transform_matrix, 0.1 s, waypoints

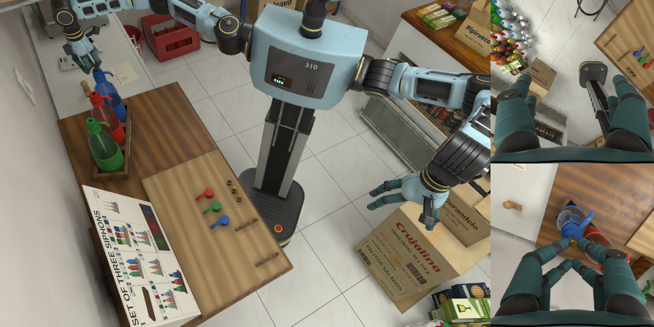R 203 -732 321, -2 3 -100, 26 97 2, 6, tips 19 -10 131, 19 13 131, -19 4 131, -19 -7 131. L 465 345 505, 0 0 -100, 0 -100 0, 112, tips 19 66 131, 19 -66 131, -19 -66 131, -19 66 131. Base. Camera 901 75 1165, -52 -14 -84, -35 94 7
right matrix: -0.965 0.260 -0.022 0.203 0.259 0.965 0.026 -0.732 0.028 0.019 -0.999 0.321; gripper: 0.006; thumb: 0.019 -0.010 0.131; index: 0.019 0.013 0.131; middle: -0.019 0.004 0.131; ring: -0.019 -0.007 0.131
left matrix: 1.000 0.001 -0.002 0.465 0.001 -1.000 0.000 0.345 -0.002 0.000 -1.000 0.505; gripper: 0.112; thumb: 0.019 0.066 0.131; index: 0.019 -0.066 0.131; middle: -0.019 -0.066 0.131; ring: -0.019 0.066 0.131
base: 0.000 0.000 0.000

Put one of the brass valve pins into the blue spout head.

right matrix: -0.965 0.260 -0.022 0.203 0.259 0.965 0.026 -0.733 0.028 0.019 -0.999 0.311; gripper: 0.000; thumb: 0.019 0.000 0.126; index: 0.019 -0.004 0.123; middle: -0.019 -0.011 0.122; ring: -0.019 0.009 0.123
left matrix: 1.000 0.001 -0.001 0.465 0.001 -1.000 -0.001 0.346 -0.001 0.001 -1.000 0.505
